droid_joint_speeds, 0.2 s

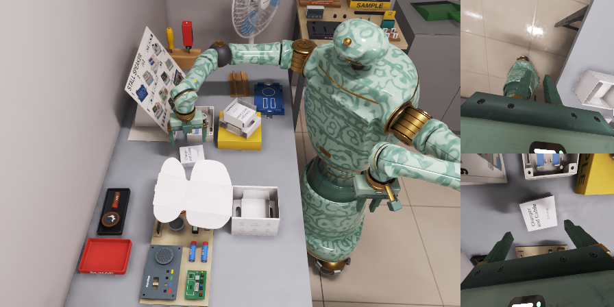R joints 103 43 -86 78 -129 116 -64, 600 -291 107, 0 1 -100, -87 49 0, 104. L joints 151 70 -119 124 -107 119 -119, 396 321 210, 0 0 -100, 77 -64 0, 26. Torso joints 231. Base. Camera 1080 564 1126, -41 -52 -75, -79 61 1

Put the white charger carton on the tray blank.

[-0.22, 0.05, 0.04, 0.08, -0.02, -0.21, 0.14, 0.05, 0.00, 0.00, 0.00, 0.00, 0.00, 0.00, 0.00, 0.76, 0.000, 0.000, 0.000, 0.00]
